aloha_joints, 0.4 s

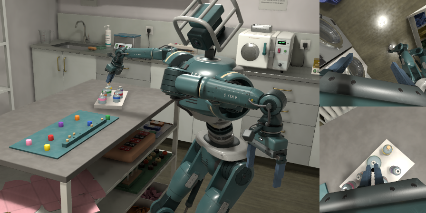R joints 84 110 -89 68 -94 60 18, 227 -823 120, 25 -39 -88, -84 -54 -1, 10. L joints 109 13 79 112 71 88 53, 164 571 203, 0 0 -100, 0 -100 0, 110. Torso joints 387. Base. Camera 817 1320 706, -38 -87 -32, -92 39 4
[1.906, 0.235, 1.387, 1.957, 1.230, 1.541, 0.925, 1.00, 1.462, 1.919, -1.552, 1.191, -1.649, 1.041, 0.320, 0.09, 0.387, 0.000, 0.000, 0.000]

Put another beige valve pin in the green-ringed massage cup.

[1.906, 0.234, 1.387, 1.957, 1.231, 1.541, 0.925, 1.00, 1.460, 1.916, -1.573, 1.187, -1.641, 1.018, 0.321, 0.00, 0.387, 0.000, 0.000, 0.000]
